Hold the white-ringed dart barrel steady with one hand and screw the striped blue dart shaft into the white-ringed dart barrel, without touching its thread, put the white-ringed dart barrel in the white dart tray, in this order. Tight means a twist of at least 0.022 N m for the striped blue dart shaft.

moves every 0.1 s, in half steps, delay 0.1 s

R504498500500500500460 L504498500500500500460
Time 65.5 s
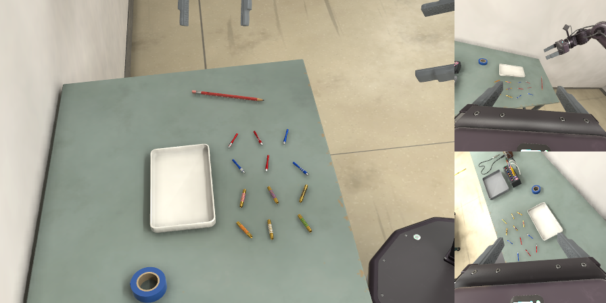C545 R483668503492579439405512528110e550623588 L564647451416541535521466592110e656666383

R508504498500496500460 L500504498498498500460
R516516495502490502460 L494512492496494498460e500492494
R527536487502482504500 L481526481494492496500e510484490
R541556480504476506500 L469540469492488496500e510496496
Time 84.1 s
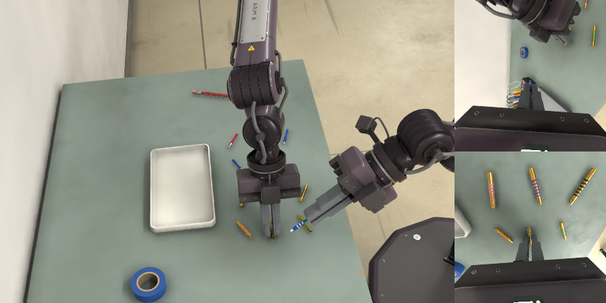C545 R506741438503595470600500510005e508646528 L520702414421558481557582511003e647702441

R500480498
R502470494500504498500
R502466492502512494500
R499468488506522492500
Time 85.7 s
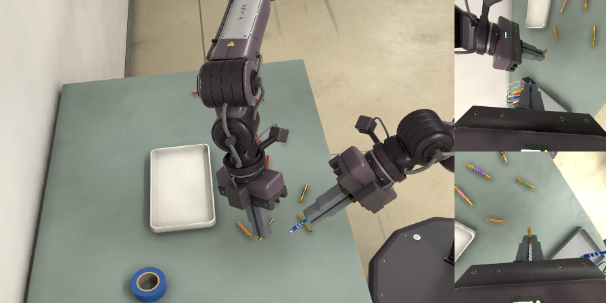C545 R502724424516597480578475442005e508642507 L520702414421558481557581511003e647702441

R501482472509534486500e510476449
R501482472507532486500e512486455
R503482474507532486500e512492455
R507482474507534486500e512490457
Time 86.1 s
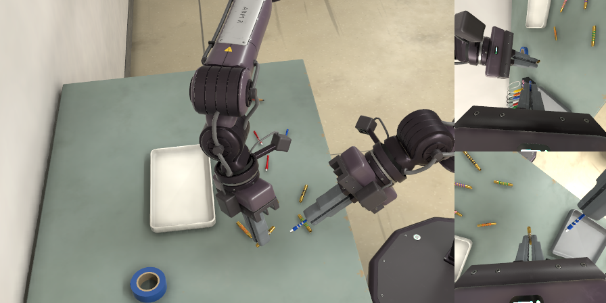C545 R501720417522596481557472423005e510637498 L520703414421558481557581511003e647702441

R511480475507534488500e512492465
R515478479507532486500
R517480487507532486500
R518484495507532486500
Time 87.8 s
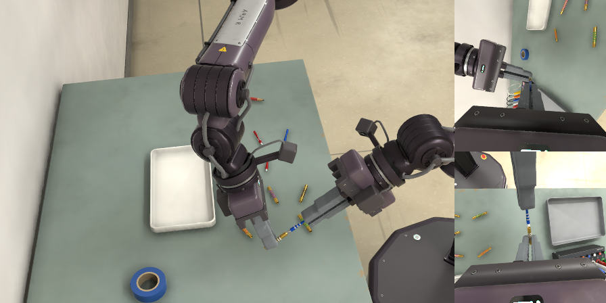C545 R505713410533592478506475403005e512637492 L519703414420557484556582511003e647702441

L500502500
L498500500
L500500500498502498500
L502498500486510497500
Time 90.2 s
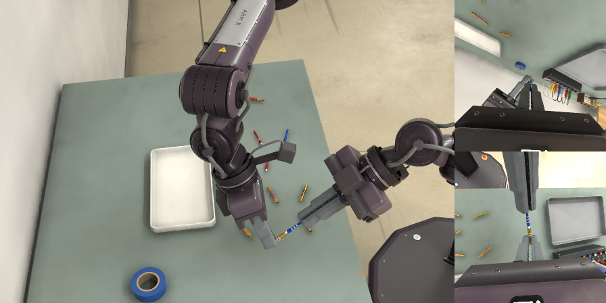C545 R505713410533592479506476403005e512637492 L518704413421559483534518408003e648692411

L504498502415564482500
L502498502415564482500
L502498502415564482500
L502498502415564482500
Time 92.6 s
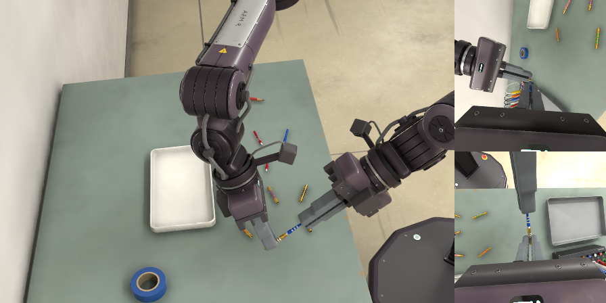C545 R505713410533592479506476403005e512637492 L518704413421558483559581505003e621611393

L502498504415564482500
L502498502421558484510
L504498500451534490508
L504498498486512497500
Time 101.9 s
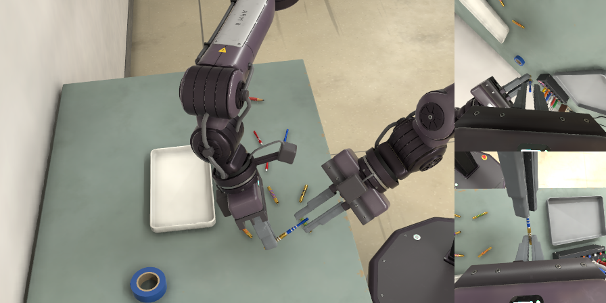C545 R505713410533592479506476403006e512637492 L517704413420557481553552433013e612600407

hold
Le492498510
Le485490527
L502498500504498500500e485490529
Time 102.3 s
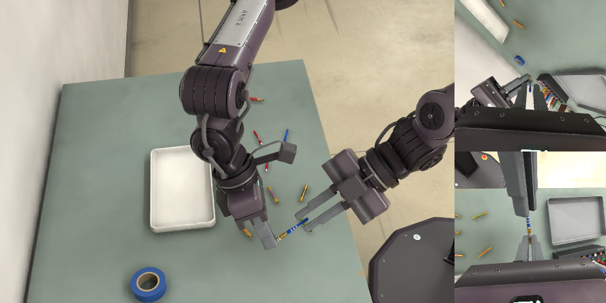C545 R505713410533592479506476403006e512637492 L517704413420557481553552433012e612600408

L502498502530478507500e514524463
L504498502565454515500e538560412
L506500494581442520500
L504498496585440522500
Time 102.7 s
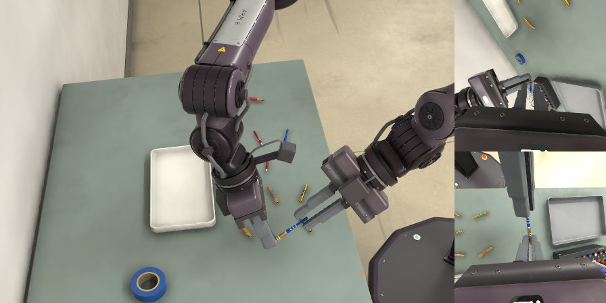C545 R505713411533592479506476403006e512637492 L517704414420557481560569458012e615604402

L502496502585438520500
L502498504585438520500
L502498502585440522500
L504498500585440522500
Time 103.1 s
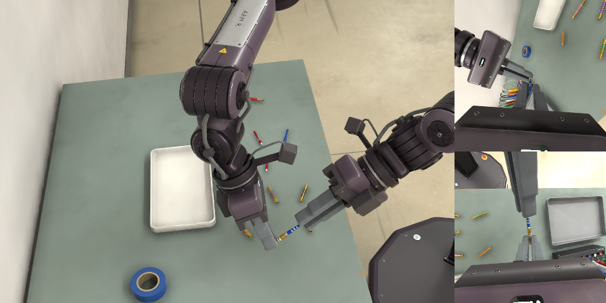C545 R505713410533592479506476403006e512637492 L517704413420557480548579538012e623619389

L504498500585440520500
L502500500585440520500
L502498500585438522500
L502498502585438522500
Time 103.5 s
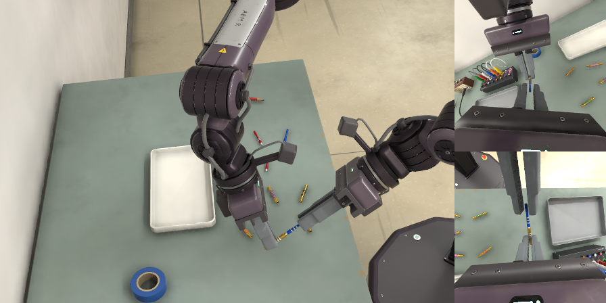C545 R505713410533592479506476403006e512637492 L517704413420557481505538592012e632636383

L502498502585440520500
L502498500585440520500
L504498500585440522500
L504498502583440522500
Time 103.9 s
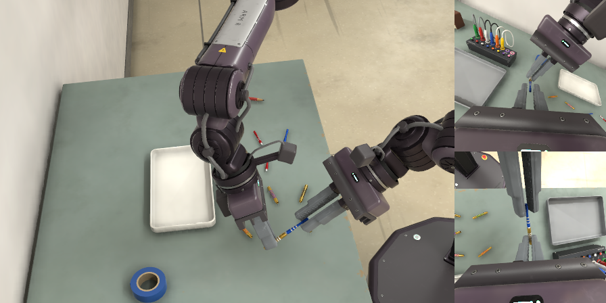C545 R505713410533592479506476403006e512637492 L517704413420557481459472587012e638654383

L502498502585440520500
L502498502585438520500
L502498500585438520500
L502496500585440522500
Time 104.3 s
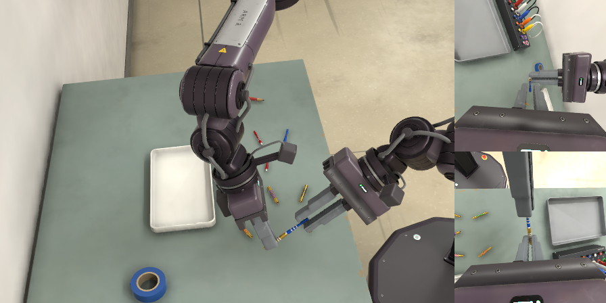C545 R505713410533592479506476403006e512637492 L517704413420557481440424525012e644671390

L502498500583440520500
L502498502583440520500
L502498502585438520500
L504498502585438522500
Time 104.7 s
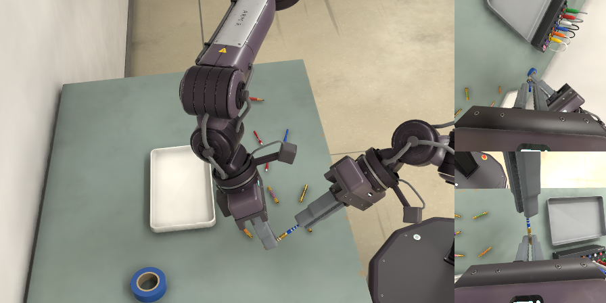C545 R505713410533592479506476403006e512637492 L517704413420557481459425448012e647686402

L504498500583440522500
L502498500583440520500
L502498500585440520500
L502498502585438520500
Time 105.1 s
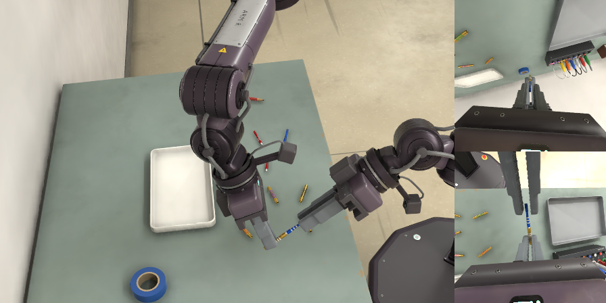C545 R505713410533592479506476403006e512637492 L517704413420557481505475403012e648697421

L502498502583438520500e486514581
L504498500583440520500e485506569
L504498498585440520500e488502543
L504498500583440520500e493500518
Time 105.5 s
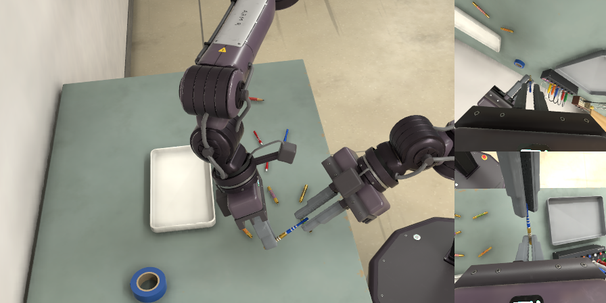C545 R505713410533592479506476403006e512637492 L517704413420557481548541422012e646701439

L502498500555460513500e494500504
L502496500520486505500
L502498500502498502500
hold
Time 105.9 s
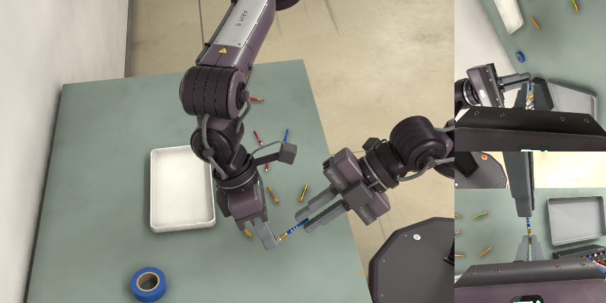C545 R505713410533592479506476403006e512637491 L517704413420557481560571462012e645702442

hold
L504498502500500500495
hold
hold
hold
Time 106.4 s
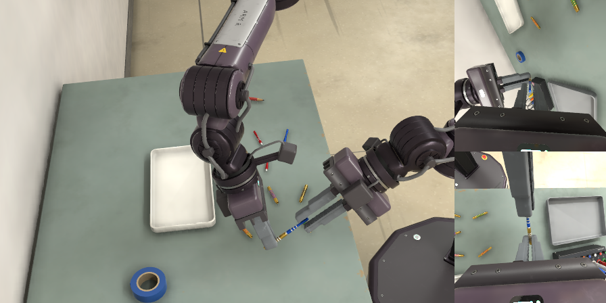C545 R505713410533592479506476403006e512637492 L517704413420557481560571462012e645702442

L502498500500500500497
hold
L502498500498502500500
L502498500470522493500
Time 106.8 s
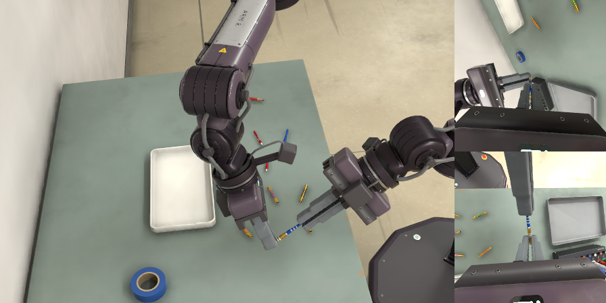C545 R505713410533592479506476403006e512637492 L517704413420557481560571462003e645702442

L502498500433546485497
L504498500417558482500
L504498500415562480500
L502498502413562480504
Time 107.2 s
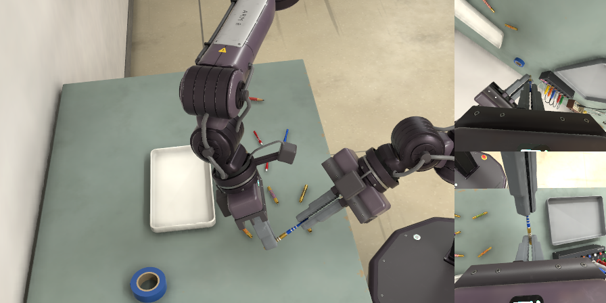C545 R505713410533592479505476403006e512637492 L517704413420557481544533416003e648700429

L502498502413562480500
L502498502415562480500
L502498502415560480500e490440418
L502498500415560480500
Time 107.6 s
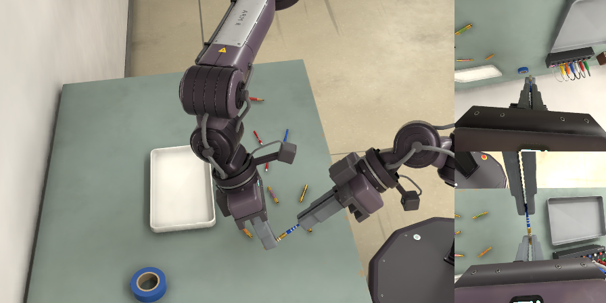C545 R505713410533592479506476403006e512637492 L517704413420557481498466406003e648691409

L502498500415562480500
L504498502415562480500
L504498502415560480500
L502498502415560480500
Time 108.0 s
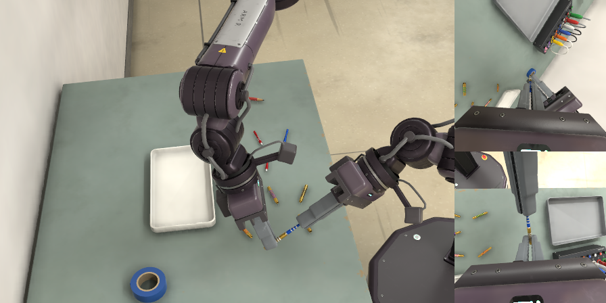C545 R505713410534592479506476403006e512637492 L517704413420557481454422458003e645676394

L502498500415562480500
L502498500415562480500
L502498500415562480500
L504498502413562480500
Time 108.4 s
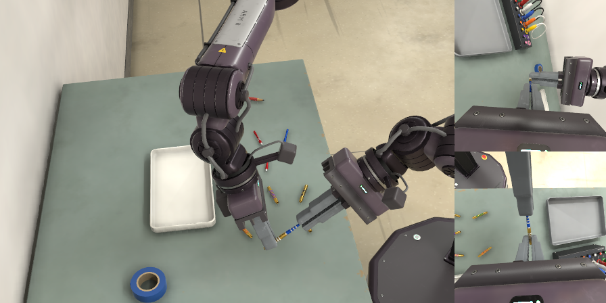C545 R505713410533592479506476403006e512637492 L517704413420557481440429537003e640660385

L504498502413562480500e469418487
L502498502415560480500
L502498502415560480500
L502498502415562480500
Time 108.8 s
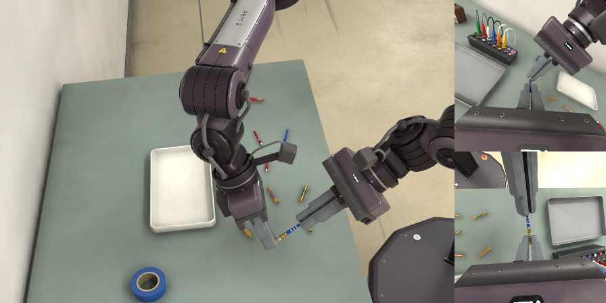C545 R505713410533592479506476403006e512637492 L517704413420557480465483592003e634642382

L504498500415562480500
L504498500415562480500
L502498502413562480500e460424534
L502498502415560480500
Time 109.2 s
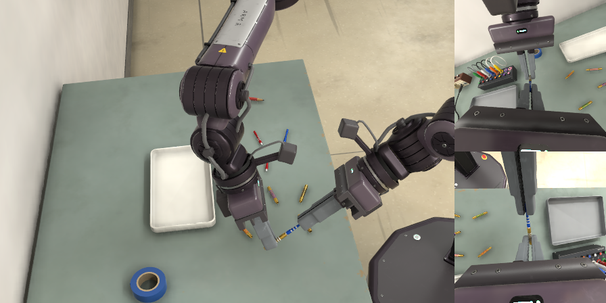C545 R505713410533592479506476403006e512637492 L517705413420557481514548586003e627625385

L502498500415560480500e472450533
L504498500415562480500e489480515
L504498500413562480500e489488513
L504498500413560480500
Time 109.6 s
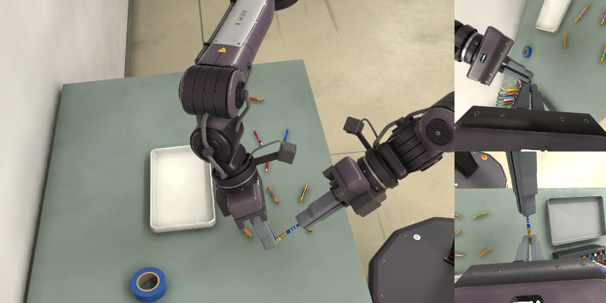C545 R505713410533592479506476403006e512637492 L517704413420557481552582524003e621613392

L502498502415560480500
L502498504419558480500
L502498502425554482510
L504498500449536488508
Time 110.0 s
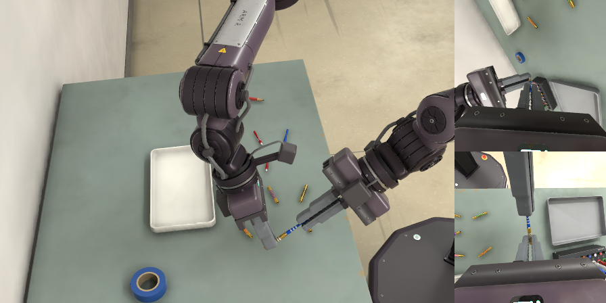C545 R505713410533592479506476403006e512637492 L517704413420557481557563448003e614603403

hold
L504498498
hold
hold
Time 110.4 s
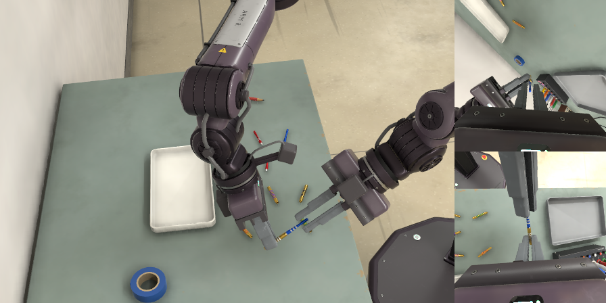C545 R505713410533592479506476403006e512637492 L517704413420557481553552433011e612599409

hold
Le503514486
Le511524469
Le514526465
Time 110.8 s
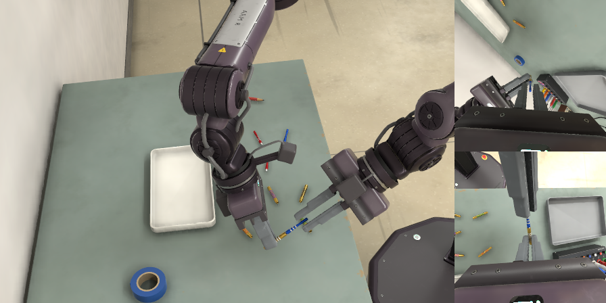C545 R505713410533592479506476403006e512637492 L517704413420557481553552433011e612600408

L504498500522484505500e518536457
L504500502559458513500
L502498500579444520500
L502498500585440520500
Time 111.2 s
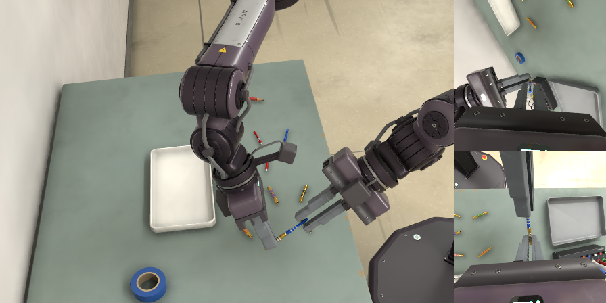C545 R505713410533592479506476403006e512637492 L517705413420557481560572464011e617607397

L504498500585440520500
L504498500585438522500
L502498502585438522500
L502498502585440520500
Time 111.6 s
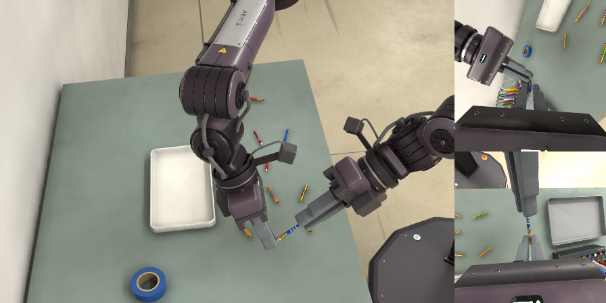C545 R505713410533592479506476403006e512637492 L517705413420557480545578543011e626623386

L502498500585440520500
L502498500585438522500
L504498500585440522500
L504498500585440522500
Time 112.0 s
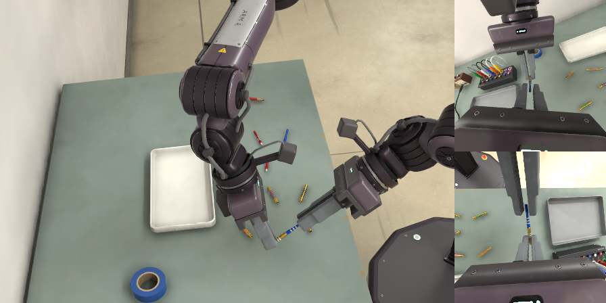C545 R505713410533592479506476403006e512637492 L517705413420557481501534594011e633641382

L502498502585440520500
L502498502585440520500
L502498502583440520500
L502498500583438520500
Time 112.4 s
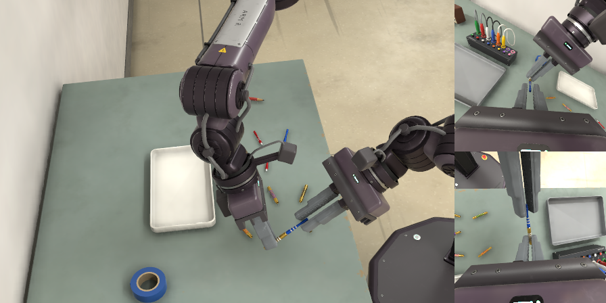C545 R505713410533592479506476403006e512637492 L517704413420557481461475589011e640658384

L502498500585438522500
L502498502585440522500
L502498502585440520500
L504498502585440520500
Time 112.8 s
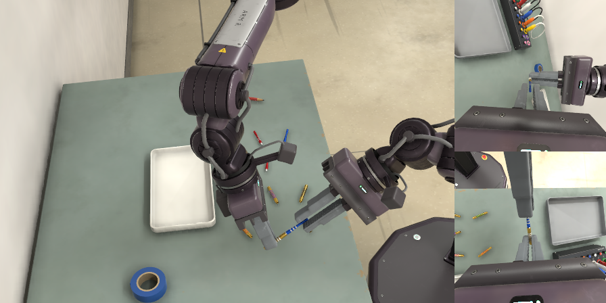C545 R505713410533592479506476403006e512637492 L517704413420557481440422520011e645675392

L504498500585438520500
L502498500583438520500
L502498502583440522500
L502498500585438522500
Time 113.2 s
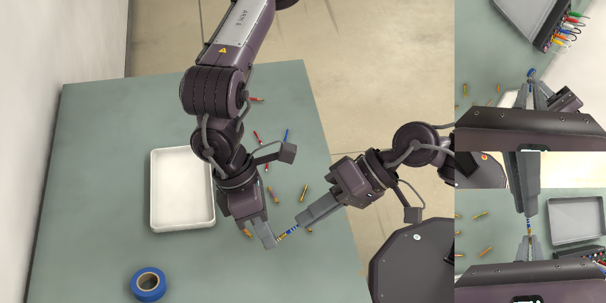C545 R505713410533592479506476403006e512637492 L517704413420557481457424451011e647689406

L502496500585438520500
L502498502583440520500
L504498502583440520500
L504498500585438520500e486518583
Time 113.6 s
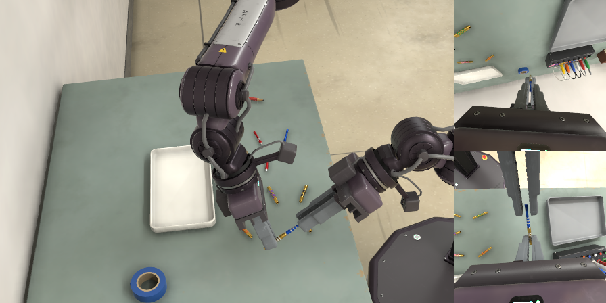C545 R505713410533592479506476403006e512637492 L517705413420557481509480402011e648699425

L502498500585438520500e485508571
L502498500583440520500e488502543
L504498500583440522500e495500516
L504498500585440522500e496500506
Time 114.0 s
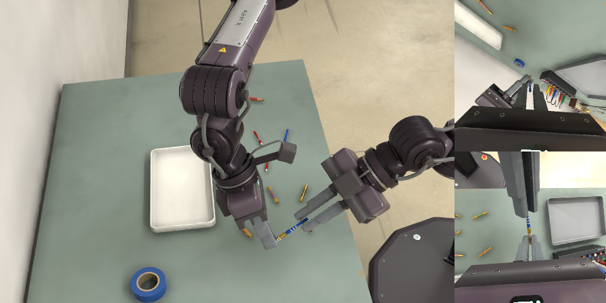C545 R505713410533592479506476403006e512637491 L517705413420557481550545426011e645701440

L502498500563456515500e494498504
L502498502526480507500
hold
hold
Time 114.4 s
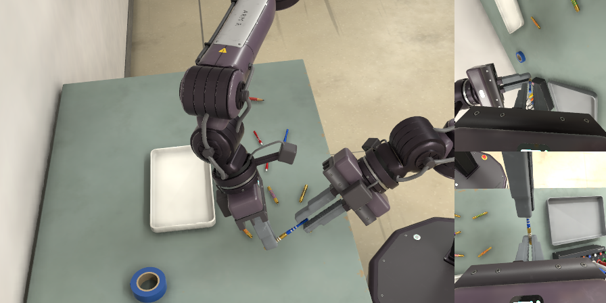C545 R505713410533592479506476403006e512637491 L517705413420557481560571462011e645702442

L502496500500500500496
hold
L502498500500500500496
L504500500498502500497
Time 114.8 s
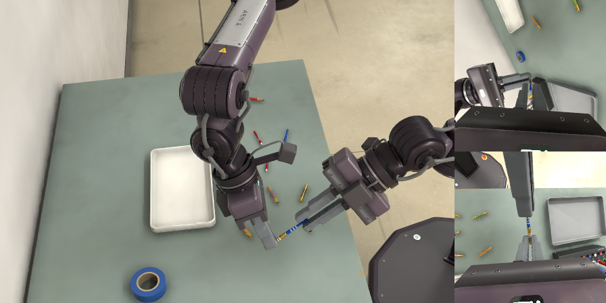C545 R505713410533592479506476403006e512637491 L517704413420557481560571463005e645702442

L504498502498502500497
L504498500500500500500
hold
hold
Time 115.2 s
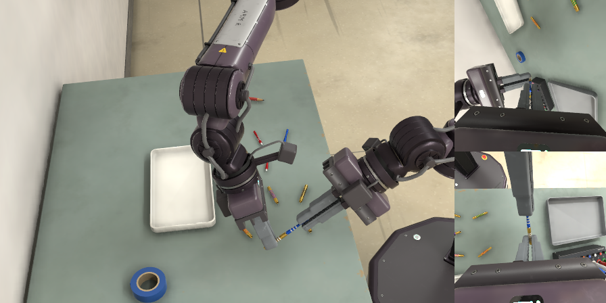C545 R505713410533592479506476403006e512637491 L517704413420557481560571462003e645702442

hold
L502498500476516495500
L502498502441542487504
L502498500419558482500
L502498500415560480500
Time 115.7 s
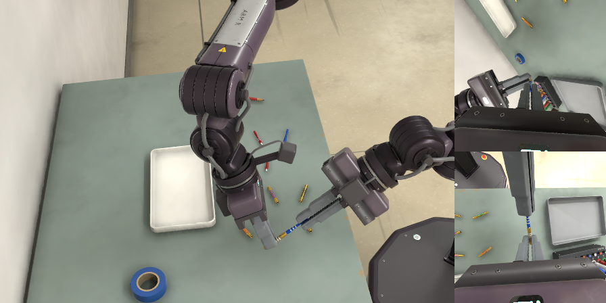C545 R505713410533592479505476403006e512637492 L517704413420557481555557439003e647701435

L502498500415560480500
L502498502413562480500
L502498502413562480500
L502498502415562480500
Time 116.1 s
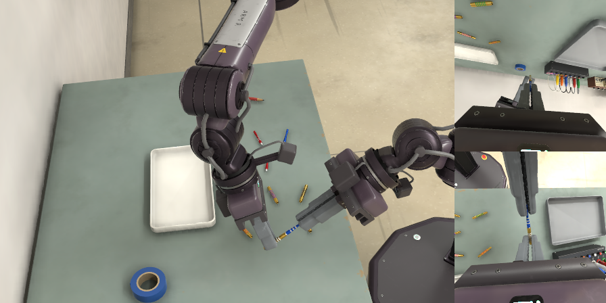C545 R505713410533592479506476403006e512637492 L517705413420557481526503403003e648694414

L502498500415562480500
L504498500415560480500e485432429
L504498500415560480500
L502498500415562480500
